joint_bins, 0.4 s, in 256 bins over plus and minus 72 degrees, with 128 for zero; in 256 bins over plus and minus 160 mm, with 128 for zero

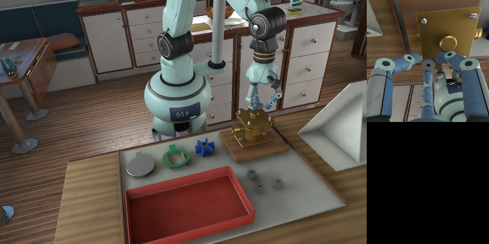R joints -22 13 105 -4 54 150, 409 171 138, -1 0 -100, -58 -82 0, 32, tips 0 -24 147, 21 12 146, -20 12 146. Torso joints 248. Base. Camera 1074 -208 593, -81 15 -56, 24 97 -8

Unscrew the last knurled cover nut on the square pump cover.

128 128 128 128 127 127 28 128 133 128 120 124 129 135 124 129 128 128 128 128
